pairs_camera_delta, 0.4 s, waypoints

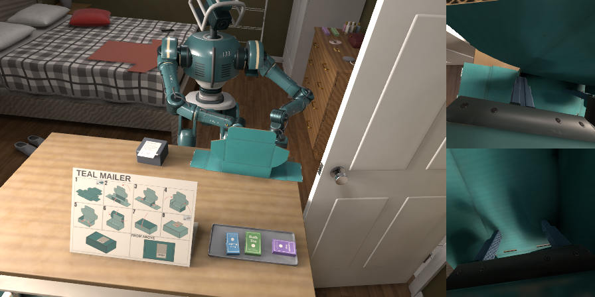R 58 61 1490, -6 79 61, -10 61 -79, 84. L 220 58 1394, -12 96 27, -99 -14 7, 0. Base. Camera 973, 7 -79 -61

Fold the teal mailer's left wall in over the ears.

R: position x=-3 y=+14 z=+11 rotation rx=+0.0 ry=+0.4 rz=+0.8 grip=+1 | L: position x=+0 y=+12 z=+14 rotation rx=+1.2 ry=+0.0 rz=+0.1 | base forward=+0 left=+0 turn_left=+0.0
